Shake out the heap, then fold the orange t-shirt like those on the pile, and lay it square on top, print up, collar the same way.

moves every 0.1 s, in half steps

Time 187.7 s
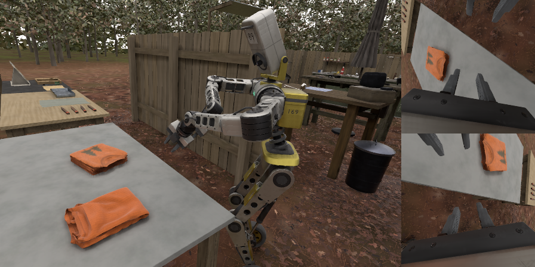C521 R489606505436575514432436536038e526546566 L475606477452576545568564464038e546550399

hold
R500500500 L500500500
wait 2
R500500500 B501500500
B506500496
B515500491
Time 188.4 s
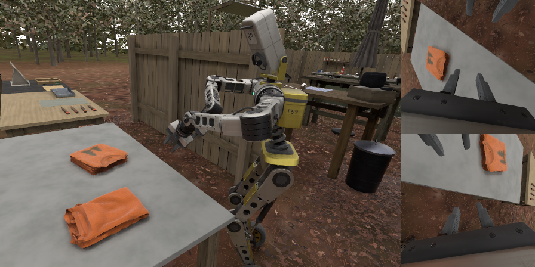C521 R488606505436575515433436536038e525546567 L474606477452576545567564463038e545550399

B525500484
B534499478
B543499473
B551499469
R498502502 L498502502 B557498465
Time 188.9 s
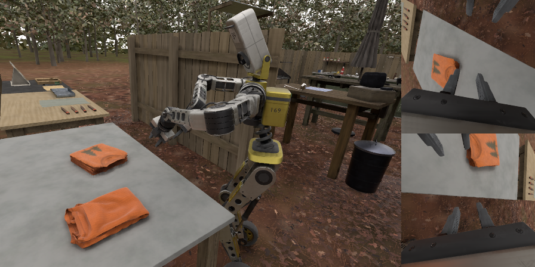C521 R468606519437575520436436542038e510546577 L451606493456576549564564458038e516550409

B562498461
B565497459
B567497457
B568497457
L500498502 B568498457
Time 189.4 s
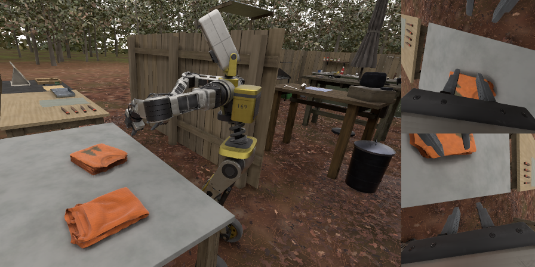C521 R436606550441575529443436551038e487546601 L415606527465576555557564448038e465550433

B566498459
B562498461
B557498464
B550498468
B543498473
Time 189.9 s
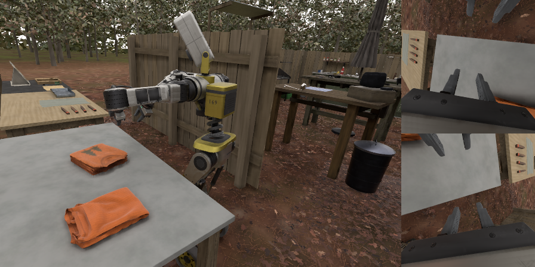C521 R410606581446576537451436559038e468546625 L386606562473576559549564441038e423550462

B535499478
B526500484
R500498498 L500500496 B516500490
hold
B501500503
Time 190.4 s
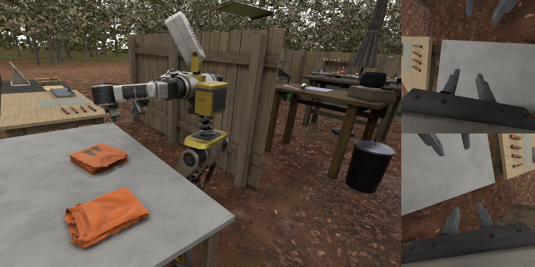C521 R402606594448576540454436562038e462546634 L377606576476576561546564438038e408550474

L502498498 B500500510
B502500516
B504500523
R500500498 B505500530
L500500498 B505500536
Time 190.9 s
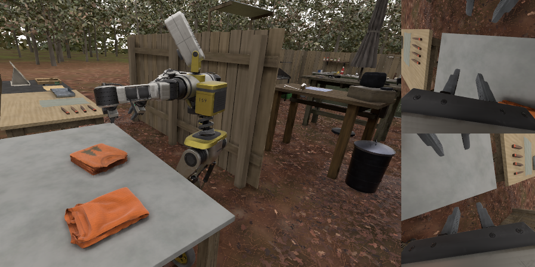C521 R399606587445575537450436558038e456546631 L375606567472576559550564442038e414550468

B505501542
B506501548
B507500554
B507500559
R500500500 L500500500 B508500563
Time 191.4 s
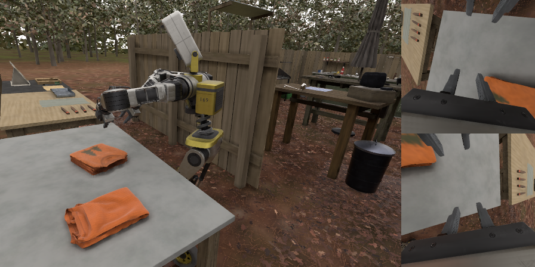C521 R392606567440575526440436548038e440546621 L373606543461576553560564452038e430550453

R500500498 B509501568
B509501572
L500500498 B509501575
B509500578
B510500581
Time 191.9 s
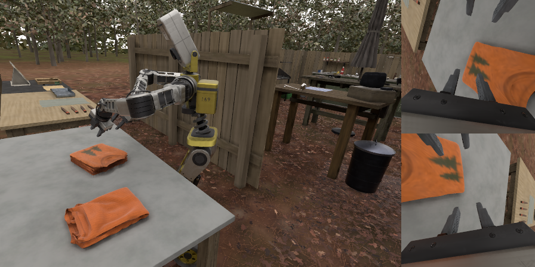C521 R390606537435575508429436530038e421546602 L378606508448576540571564470038e457550437

B510501582
B511501583
R500500498 B511501584
B510501585
B510501585
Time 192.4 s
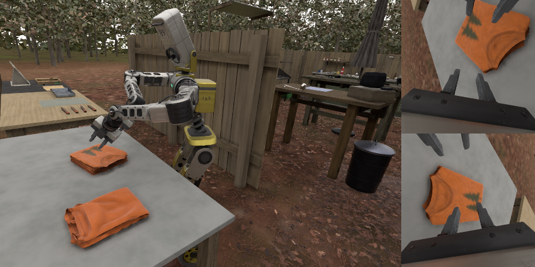C521 R397606503436576488424436506038e407546574 L395606472438576522576564494038e493550429

B510501584
B510501582
B510501579
B510500577
B509500574
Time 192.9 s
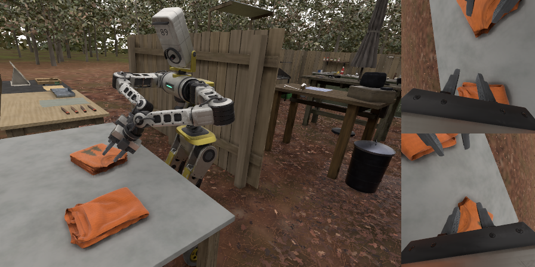C521 R415606474442575469425436482038e402546545 L422606444435576502575564517038e528550433

B509500571
B508501567
B508501562
R500500502 B507501557
B506500552
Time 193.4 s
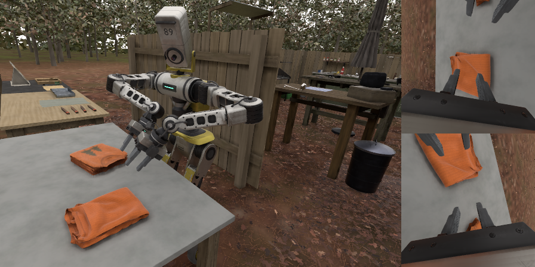C521 R434606455452575455432436465038e404546521 L449606428436576486568564535038e554550443

L498500500 B506500547
B505500541
R498500500 L498502500 B504500534
B503500527
B503500521
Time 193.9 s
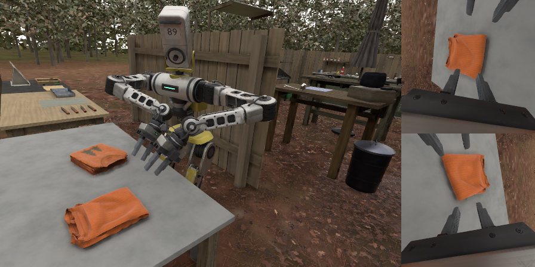C521 R448606447459575449438436455038e408546507 L466606422439576477562564545038e568550452

B502500515
R498500500 L498500500 B501500508
hold
hold
hold
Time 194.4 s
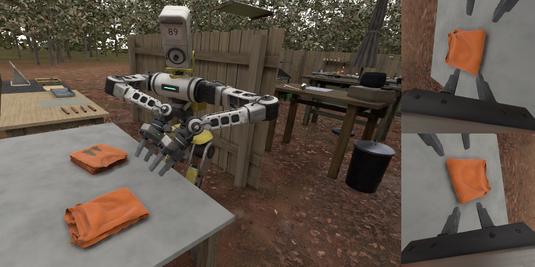C521 R450606446460575448439436453038e409546505 L469606421440576475561564546038e570550454

hold
R498518498500500502500 L500520498
R498540494498500504500 L500540494498498502500
R497562488498500504500 L501560490496496504500
R495574486498500506500 L499572488494496506500
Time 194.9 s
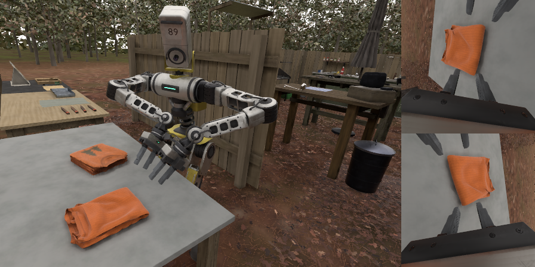C521 R449616444458574447441434454038e411550504 L469616419439574472559566546038e569552453

R491572485497500508500 L495574488494496506500
R491566483495498508500e514556503 L495566488494496506500
R489556485496498506500e508562507 L493556487494496506500
R487550487498500506500e505560510 L491550487496498506500
R483542487e501552512 L487542487496498504500
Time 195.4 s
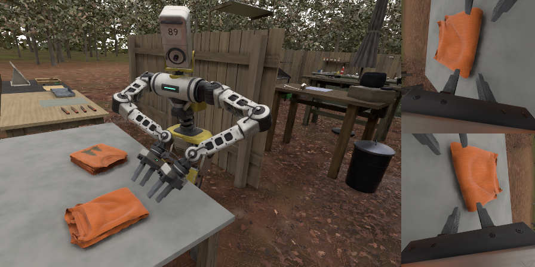C521 R446632440454569445445429456038e415565505 L467632416436569467554571544038e564559450

R483536487498500502500e499544512 L485536487
R481528487e499528508 L483528485
R481522485e498514506 L481520483
R481512485 L481512485
R483506487 L483506487
